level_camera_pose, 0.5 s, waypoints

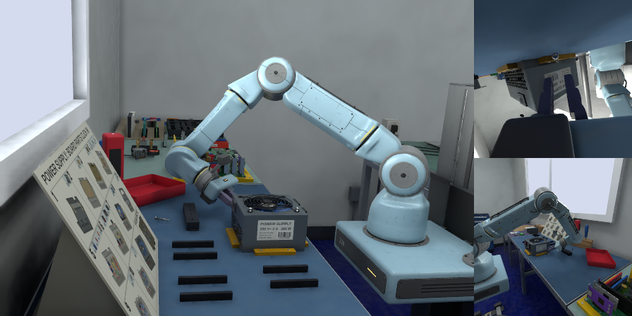R 19 366 1118, 76 48 -44, 50 0 87, 17. Base. Camera 411, 1 21 98, 100 -6 0
R505592529576548456550500587017 B500500500

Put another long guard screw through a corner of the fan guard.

R505599530577549459547500588017
